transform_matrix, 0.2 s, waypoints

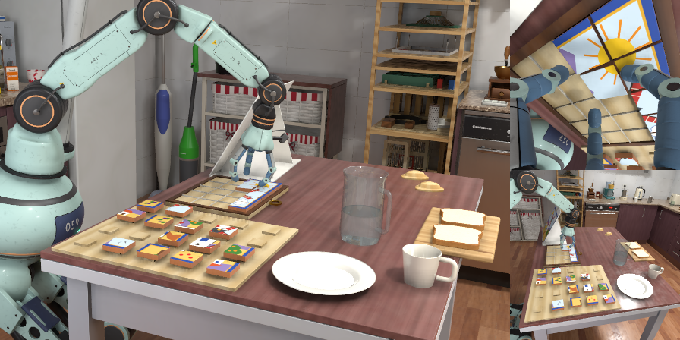R 454 211 49, -22 3 -97, 34 -93 -11, 66, tips 0 -41 147, 36 20 147, -35 20 146. Base. Camera 852 -1445 527, -22 94 -26, 97 23 4
matrix: 0.915 0.338 -0.221 0.454 0.354 -0.935 0.034 0.211 -0.195 -0.109 -0.975 0.049; gripper: 0.066; thumb: 0.000 -0.041 0.147; index: 0.036 0.020 0.147; middle: -0.035 0.020 0.146
base: 0.000 0.000 0.000

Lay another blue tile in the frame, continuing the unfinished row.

matrix: 0.915 0.340 -0.219 0.450 0.355 -0.934 0.034 0.212 -0.193 -0.109 -0.975 0.048
